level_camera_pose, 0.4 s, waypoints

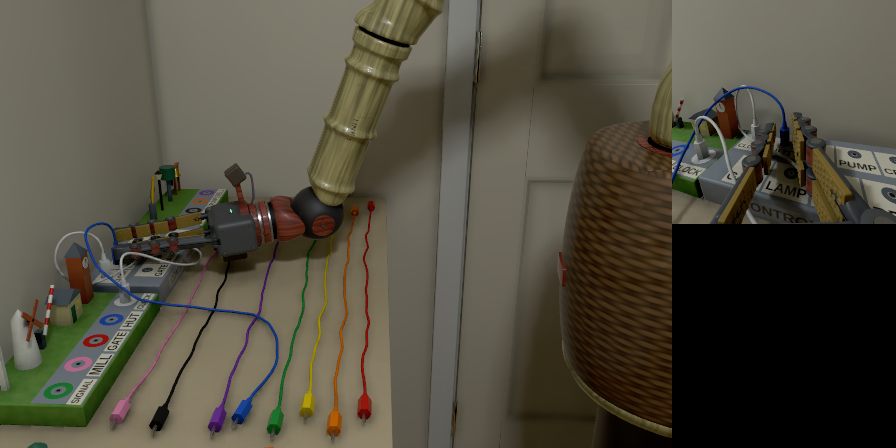R -300 374 880, -97 8 -25, -25 -2 97, 21. Base. Camera 433, 0 36 93, 100 1 0
R425594470403508475475498597021 B500500500

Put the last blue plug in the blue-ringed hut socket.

R438581472408515465464500593021
